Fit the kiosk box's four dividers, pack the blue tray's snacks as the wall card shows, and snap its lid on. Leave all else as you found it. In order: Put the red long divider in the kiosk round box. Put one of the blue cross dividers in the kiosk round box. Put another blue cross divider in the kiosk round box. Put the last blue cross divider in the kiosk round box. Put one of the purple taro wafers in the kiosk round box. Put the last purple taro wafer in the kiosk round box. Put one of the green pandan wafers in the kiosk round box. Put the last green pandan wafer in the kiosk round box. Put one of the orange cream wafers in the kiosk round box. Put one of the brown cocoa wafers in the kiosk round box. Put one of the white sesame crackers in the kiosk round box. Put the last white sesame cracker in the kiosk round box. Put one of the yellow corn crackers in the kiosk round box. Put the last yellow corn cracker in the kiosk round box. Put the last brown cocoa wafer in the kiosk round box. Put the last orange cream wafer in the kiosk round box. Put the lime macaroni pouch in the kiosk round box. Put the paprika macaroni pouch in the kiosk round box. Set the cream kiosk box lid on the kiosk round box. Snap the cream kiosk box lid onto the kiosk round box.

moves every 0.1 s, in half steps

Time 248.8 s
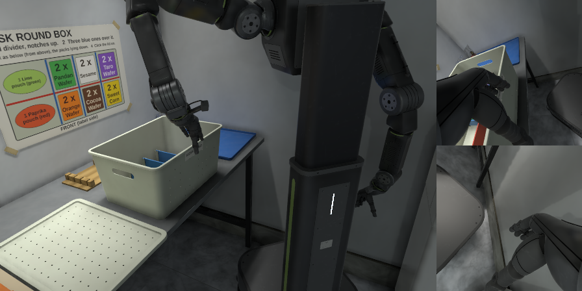C524 R642684496506598480472521594081t513490603i518589604m503590605r489590602l476588586e641564477 L482584446521598499495500400080t512511603i517415605m503410606r489410602l477412586e453479457

Le558458430
Le562462430
Le554472442
hold
hold
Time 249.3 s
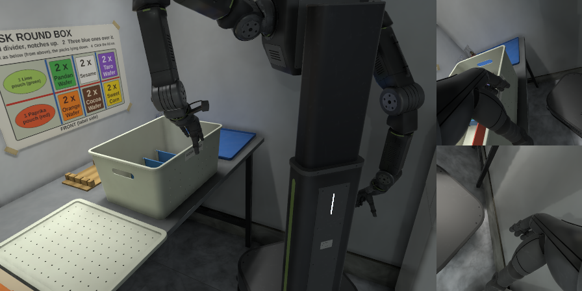C524 R642684496506598480472521594081t513490603i518589604m503590605r489590602l476588586e641564477 L482584446521598499495500400080t512511603i517415605m503410606r489410602l477412586e463472445

hold
hold
hold
hold
L487490543500494502500t500491501i500503500m500505499r500505500l500503502
L471480584500488502500t500485501i500508500m500511499r500511500l500507504
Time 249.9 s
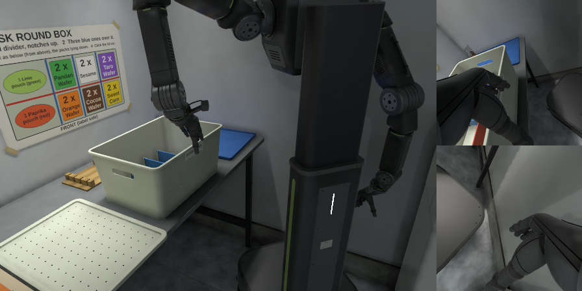C524 R642684496506598480472521594081t513490603i518589604m503590605r489590602l476588586e642564477 L482584447521598499496500400080t512509604i517416606m503411606r490411602l477413586e464472445

L457472619500482504500t500485501i500509500m500511500r500512500l500508504
L454468633500480504500t500488500m500512500r500512500l500508504
L453468637500480504500t500489500i500507499m500512500r500512500l500509503
L452468635500480504500t500494500i500509499m500512500r500511500l500509502
L448468636500480504500t500495500i500508500m500505500r500505500l500507501
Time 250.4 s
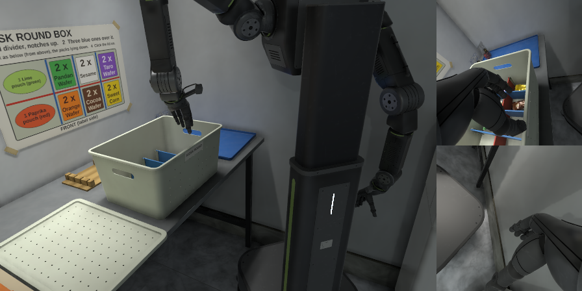C524 R642684496506598480472521594081t513490603i518589604m503590605r489590602l476588586e642564477 L473579471519598501508499400046t512489605i517430605m503431605r490431602l477427592e466463449

L446468634500478506500t500498500m500504500r500503500l500504500
L440470632500478506500t500496500i500501500m500501500l500503500
L434474630500478506500t501489498i500504499m500503499
L426478627500478506500t500499500i500502500m500501500r500501500
L420480623500478506500t500503500i501500500
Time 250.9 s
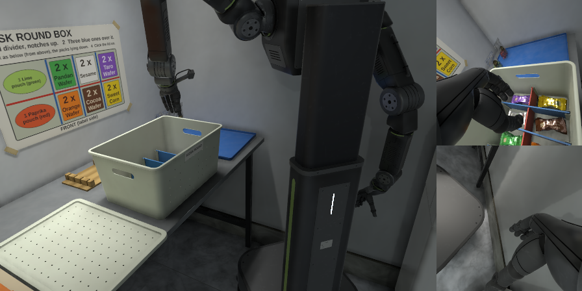C524 R642684496506598480472521594081t513490603i518589604m503590605r489590602l476588586e642564477 L461574497516599502522499402033t513481604i517436605m503435605r490433602l477432592e467461450

L411484616500478506500
L405486612500478506500i500499500
L396490607500478506500
L392492605500478506500
L388494601500478506500
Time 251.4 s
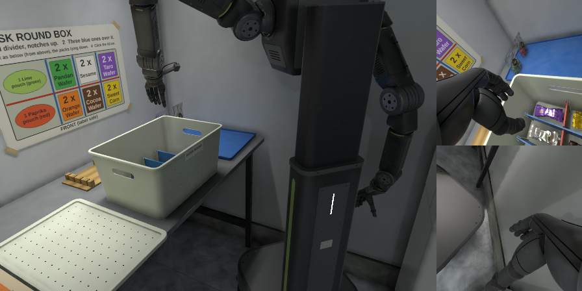C524 R642684496506598480472521594081t513490603i518589604m503590605r489590602l476588586e642564477 L443572519512599503536499407039t513487604i517434605m503434605r490434602l477432592e459469454

L390496603500478506500e448528573
L397496609500478506500e450538571
L405496616500478506500e453560555
L420496625500476506500
L436496632500476506500
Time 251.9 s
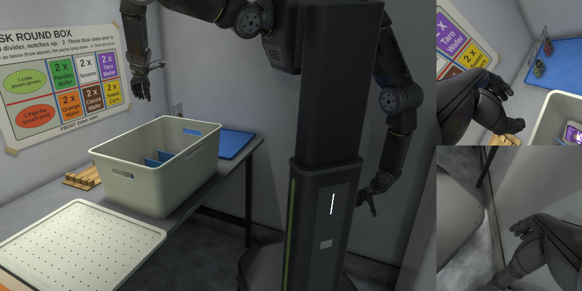C524 R642684496506598480472521594081t513490603i518589604m503590605r489590602l476588586e641564477 L424572540509600504549499413040t513487604i517434605m503435605r490434602l477432592e450478467

L455494639498476506500
L473494644498476506500
L491494647498476506500
L503498648498476506500
L513500647498478506500
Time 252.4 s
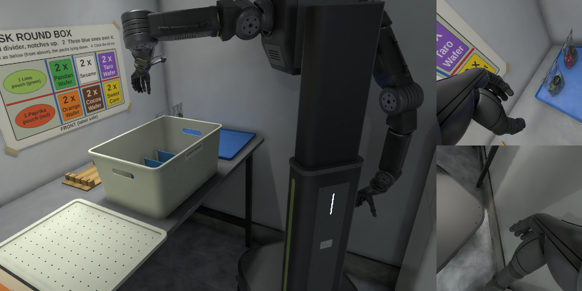C524 R642684496506598480472521594081t513490603i518589604m503590605r489590602l476588586e641564477 L418572568506600503561499421040t513487604i517434605m503435605r490434602l477432592e444510476

L519504647498478504500
L523516647498476506500
L525532643498476506500
L524560629498474506500
L523586607496474506500
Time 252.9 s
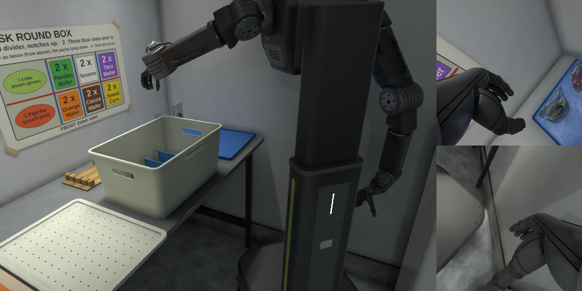C524 R642684497506598480472521594081t513490603i518589604m503590605r489590602l476588586e641564477 L421576595504600502573499432040t513487604i517435605m503435605r490434602l477432592e451534504

L517612577496474506500
L513620549496476506500e555540581
L510594527498484506500
L507556512
hold
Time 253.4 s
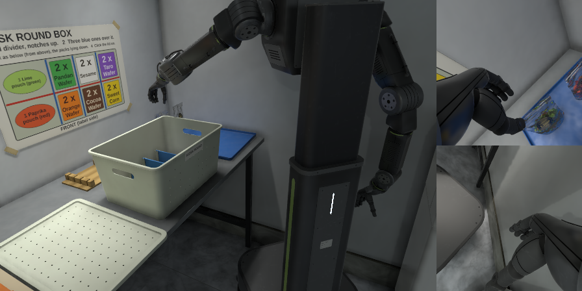C524 R642684497506598480472521594081t513490603i518589604m503590605r489590602l476588586e641564477 L423596606501600500582499443040t513487604i517435605m503435605r490434602l477432592e461542519

hold
hold
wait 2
L502498498
hold
L502498496
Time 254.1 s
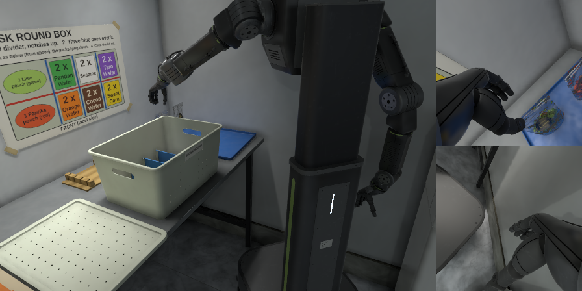C524 R642684497506598480472521594081t513490603i518589604m503590605r489590602l476588586e641564477 L423597606500600500582500443040t513487604i517435605m503435605r490434602l477432592e461542519

hold
hold
hold
L498536500t500495500i500505500m500505500r500505500l500504500
L496570502500502500500i500502500m500501500l500505500
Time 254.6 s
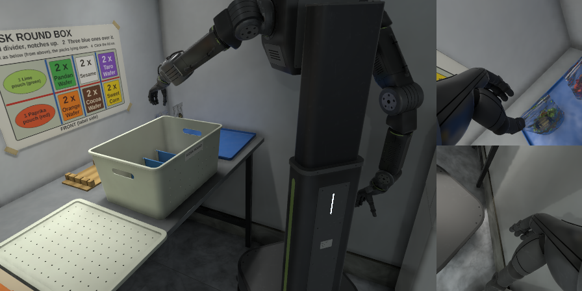C524 R642684496506598480472521594081t513490603i518589604m503590605r489590602l476588586e641564477 L423599606500600500582500443035t513485604i517437605m503437605r490436602l477434592e461542519

L496590504t500498500i500502500m500502500r500502500l500501500
L498586502t500499500i500501500m500501500r500502500l500502500
L500576500t500497500i500503500m500502500r500501500
L502568498t500499500i500501500m501500500
L502548498t500496500i500503500m500501500
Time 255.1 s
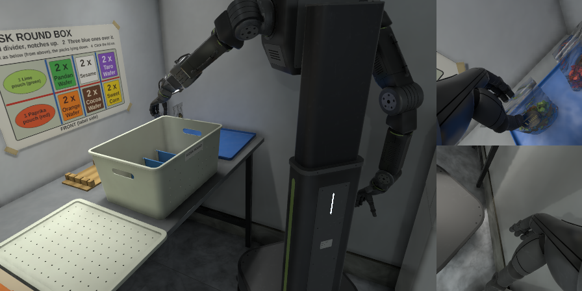C524 R642684497506598480472521594081t513490603i518589604m503590605r489590602l476588586e641564477 L423615606501600500582500442030t513482604i517439605m503438605r490439602l477437592e468546526

Lt500501500i501500500m500501500
Lt500501500
Lt500498500i500503500m500503500r500503500l500502500
Lt500496500i500505500m500505500r500505500l500504500
Lm500505500r500505500l500504500
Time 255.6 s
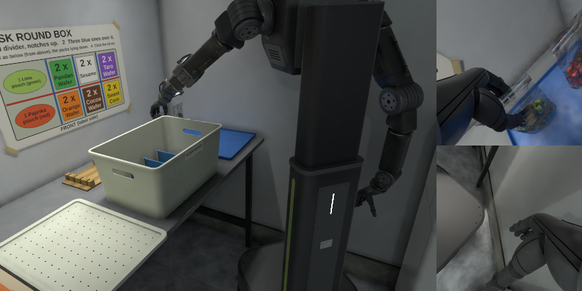C524 R642684497506598480472521594081t513490603i518589604m503590605r489590602l476588586e641564477 L423618606500600500582500442024t513479604i518443605m503442605r490442602l477440592e470546528

Lt500496500i500505500m500505500r500505500l500505500
Lt500496500i500505500m500505500r500505500l500505500
Lt500496500i500505500m500505500r500505500l500505500
Lt500496500i500506500m500505500r500505500l500506500
Lt500496500i500506500m500505500r500505500l500506500
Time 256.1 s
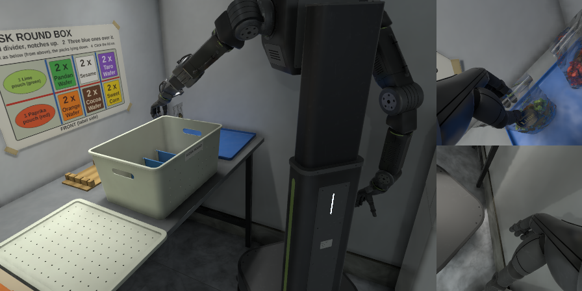C524 R642684497506598480472521594081t513490603i518589604m503590605r489590602l476588586e641564477 L423618606500600500582500442011t513474604i518451606m503450605r490450602l476447592e470546528

Lt500496500i500506500m500505500r500505500l500506500
Lt500496500i500506500m500505500r500505500l501506500
Lt500495500i500507499m500505500r500505500l501506500
Lt500495500i500507498m500506500r500505500l500506500
Lt500494500i500506498m500506500r500506500l500506499
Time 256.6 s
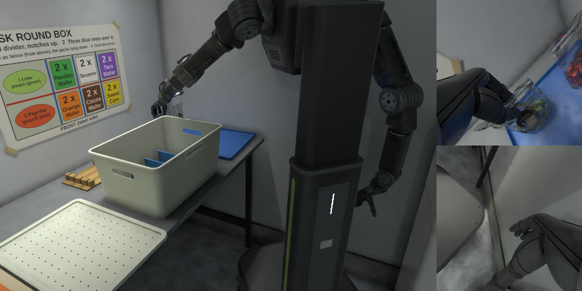C524 R642684497506598480472521594081t513490603i518589604m503590605r489590602l476588586e641564477 L423618606500600500582500442001t513471605i518458605m503456606r490457602l477457592e470546528

Lt500492499m500507499r500505500
Lt500492499i499500500m500502499
Lt501489497i499503499m501504498l500501500
Li499504499
Li499505498m501505498
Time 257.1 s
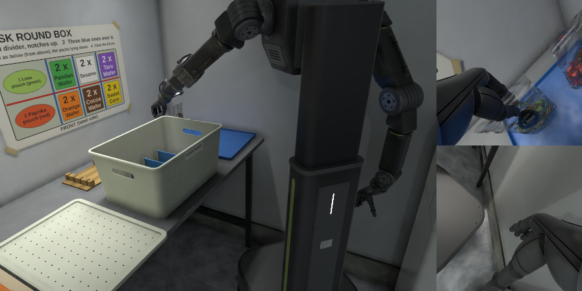C524 R642684497506598480472521594081t513490603i518589604m503590605r489590602l476588586e641564477 L423617606500600500582500442000t512468606i518456606m503456607r490461602l477460592e470546528

hold
hold
hold
hold
L502480500
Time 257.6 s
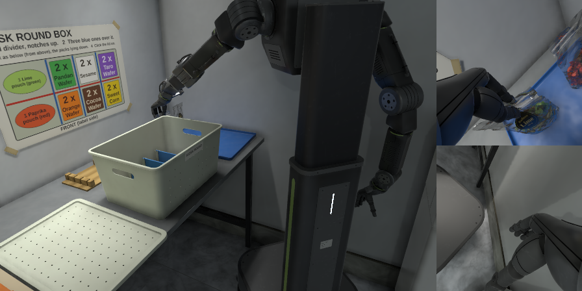C524 R642684497506598480472521594081t513490603i518589604m503590605r489590602l476588586e641564477 L423618606500600500582500442000t512471606i517460605m504457607r490461603l477460592e470546528

L502460500
L502424498
L502396498
L502374498i500503499
L502370498e454462467
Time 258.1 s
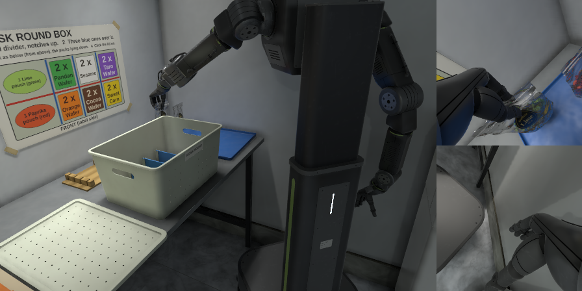C524 R642684497506598480472521594081t513490603i518589604m503590605r489590602l476588586e641564477 L423601606500600500582500442000t513471606i518459605m504459606r490461603l477460592e464544522

L504402498
L502442498
hold
hold
hold
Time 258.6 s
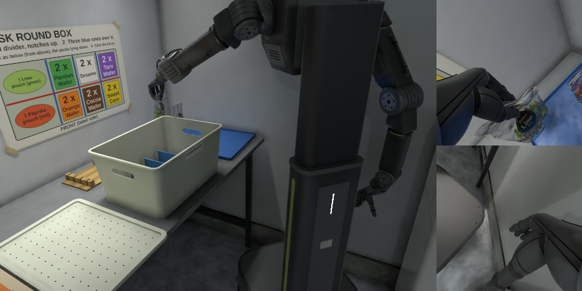C524 R642684497506598480472521594081t513490603i518589604m503590605r489590602l476588586e641564477 L423591606500600500582500442000t511470606i518459605m504459607r490461603l477460592e460540519

hold
hold
hold
hold
hold
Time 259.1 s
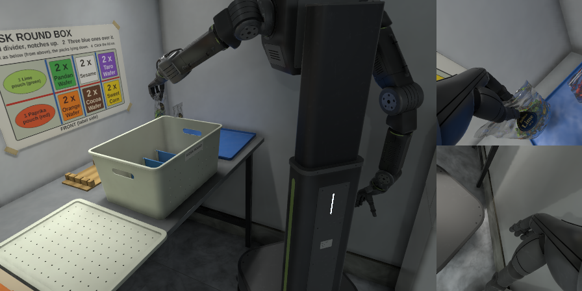C524 R642684497506598480472521594081t513490603i518589604m503590605r489590602l476588586e641564477 L422591606500600500582500442000t510471606i518459605m504459607r490461603l477460592e460540519

hold
hold
hold
hold
hold
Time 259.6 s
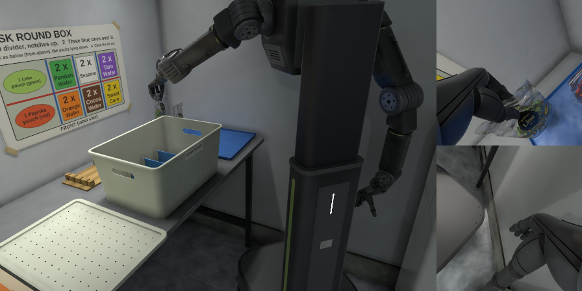C524 R642684497506598480472521594081t513490603i518589604m503590605r489590602l476588586e641564477 L423591606500600500582500442000t510471606i518459605m504459607r490461603l477460592e460540519

hold
hold
hold
Lm500504498
hold
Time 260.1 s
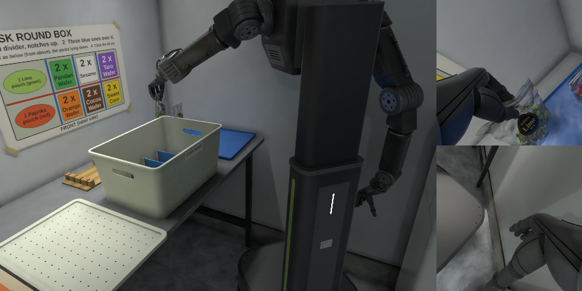C524 R642684497506598480472521594081t513490603i518589604m503590605r489590602l476588586e641564477 L423591606500600500582500442000t510471606i518459605m503458607r490461603l477460592e460540519

hold
hold
hold
hold
hold
